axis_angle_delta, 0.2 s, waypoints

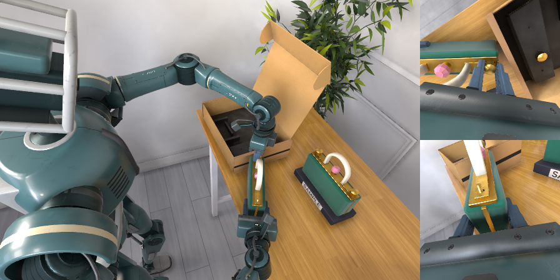R 493 -67 53, 32 90 -30, 94 -33 0, 52. L 542 74 119, 0 0 -100, 57 82 0, 21. Base. Camera 285 -415 777, 12 67 -73, 98 -21 -2

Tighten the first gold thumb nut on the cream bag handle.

right position: -0.1 0.0 -0.4; rotation: -0.44 0.46 0.78 0.7; gripper: 4.2
left position: 0.2 0.0 0.1; rotation: -0.06 -0.08 -0.99 6.2; gripper: 0.0
base: 0.0 0.0 0.0
